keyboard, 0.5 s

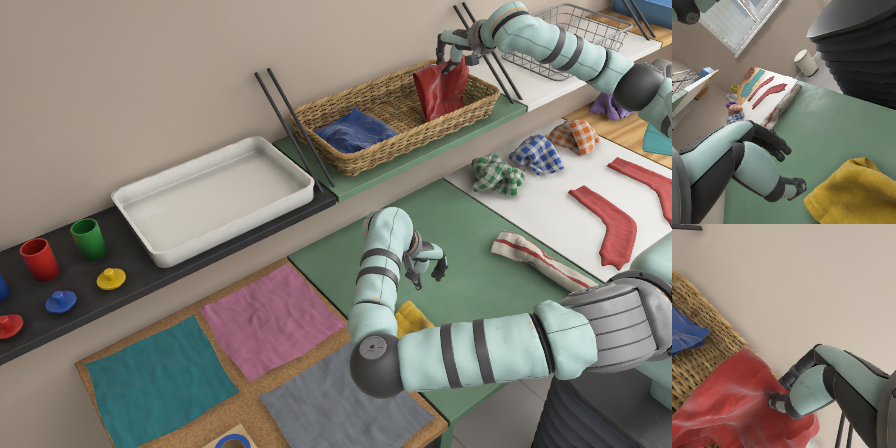R 202 565 1179, -23 93 29, -56 -37 74, 0, tips 11 27 104, 14 40 105, 4 39 106. L 152 866 839, 0 100 0, -84 0 -55, 34, tips 13 -16 104, 18 -63 106, 4 -63 106. Base. Camera 1028, -3 65 76, 100 4 0

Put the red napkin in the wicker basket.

R> a6 f6 w8 i1 j1 L> x1
